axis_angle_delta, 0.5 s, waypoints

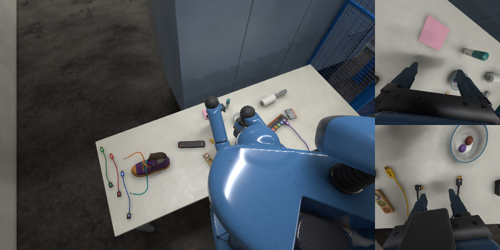R 400 267 96, 1 0 -100, 80 -61 0, 56. L 466 435 97, 30 -12 -95, 79 -53 31, 94. Base. Camera -246 296 1250, 44 22 -87, 38 -92 -4

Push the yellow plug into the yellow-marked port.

right position: 0.0 0.0 -0.1; rotation: -0.33 0.63 -0.70 0.5
left position: 0.0 0.0 0.0
base: -1.2 1.4 4.0
